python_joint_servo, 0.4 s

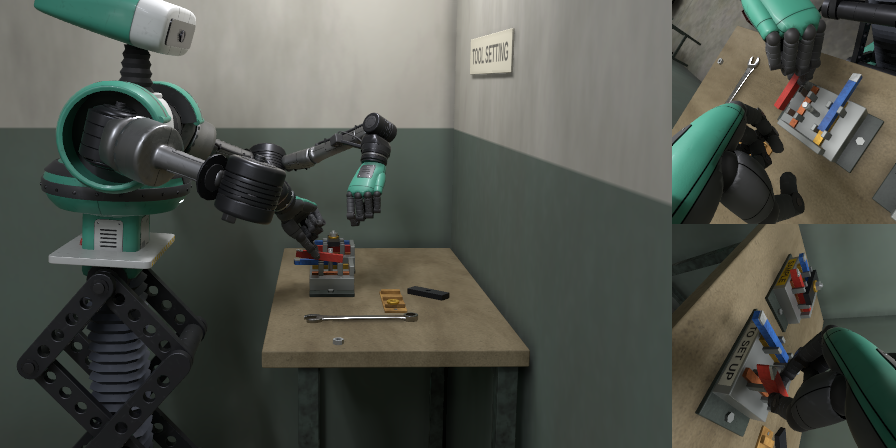R joints 78 35 -94 130 30 -58 11, 378 58 87, 57 -5 -82, 9 100 -1, 0, tips 16 37 124, 16 58 125, 7 45 63, -10 43 56, -22 42 51. L joints 63 34 -47 86 89 -103 -70, 480 146 130, 7 15 -99, 42 89 17, 12, tips 18 -28 106, 18 -66 108, 6 -43 74, -10 -40 66, -22 -39 59. Torso joints 306. Base. Camera 374 -1639 442, 3 98 -17, 100 -3 0
right.servo_j([1.363, 0.615, -1.648, 2.272, 0.530, -1.019, 0.199])
right.gripper.move(0.000)
right.move_thumb(0.016, 0.037, 0.124)
right.move_index(0.016, 0.058, 0.125)
right.move_middle(0.007, 0.045, 0.063)
right.move_ring(-0.010, 0.043, 0.056)
right.move_little(-0.022, 0.042, 0.051)
left.servo_j([1.105, 0.601, -0.812, 1.504, 1.555, -1.802, -1.227])
left.gripper.move(0.012)
left.move_thumb(0.018, -0.028, 0.106)
left.move_index(0.018, -0.066, 0.108)
left.move_middle(0.006, -0.043, 0.074)
left.move_ring(-0.010, -0.040, 0.066)
left.move_little(-0.022, -0.039, 0.059)
torso.move(0.306)
base.move(0.000, 0.000, 0.000)

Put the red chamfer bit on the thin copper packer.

right.servo_j([1.368, 0.596, -1.660, 2.251, 0.557, -0.963, 0.140])
right.move_thumb(0.018, 0.056, 0.116)
right.move_index(0.020, 0.038, 0.116)
right.move_little(-0.021, 0.041, 0.052)
left.servo_j([1.105, 0.601, -0.813, 1.505, 1.555, -1.802, -1.226])
left.move_index(0.017, -0.066, 0.107)
left.move_middle(0.006, -0.044, 0.074)
left.move_ring(-0.010, -0.040, 0.065)
left.move_little(-0.021, -0.039, 0.059)
